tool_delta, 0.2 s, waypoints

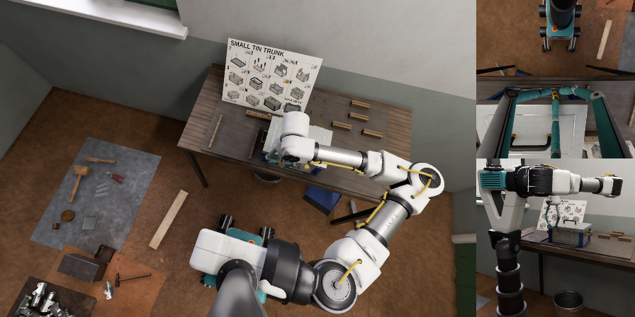R 163 900 339, 0 100 2, -68 -2 73, 19, tips 0 -16 199, 14 8 200, -14 8 200. Base. Camera 1051, 0 93 36, 100 0 0

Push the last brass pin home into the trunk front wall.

R500500496500500500501t500499500i501500500m499501500 B500500500
